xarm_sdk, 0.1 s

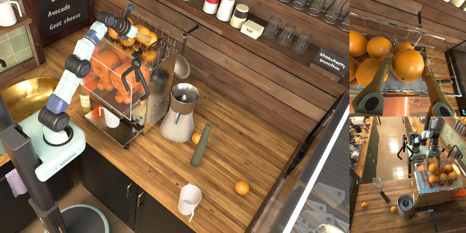R 553 3 1488, 79 -14 -60, -12 -99 7, 64. Camera -301 -710 2264, 57 32 -76, 61 -78 13
arm.set_servo_cartesian([552.7, 2.9, 1488.5, 173.3, -52.6, -1.6])
arm.set_gripper_position(545)

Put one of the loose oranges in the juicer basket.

arm.set_servo_cartesian([551.6, 3.5, 1481.6, 175.1, -51.5, -3.0])
arm.set_gripper_position(664)
